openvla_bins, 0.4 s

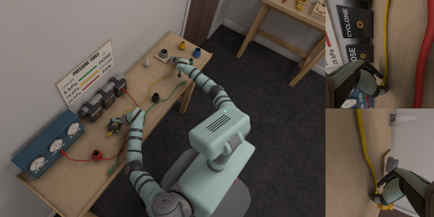R 102 -334 1598, 36 -14 92, -81 -53 23, 11, tips 12 23 104, 13 56 105, 5 37 62. L -288 128 1291, -45 83 32, 81 53 -23, 11, tips 13 -23 104, 13 -56 105, 5 -36 62. Base. Camera 1214, 9 -50 -86

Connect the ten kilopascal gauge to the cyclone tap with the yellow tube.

128 128 129 128 128 128 2 128 132 128 128 122 128 128 128 128 128 128 128 128 128 128 0 128 124 128 128 132 127 128 128 126 128 128 128
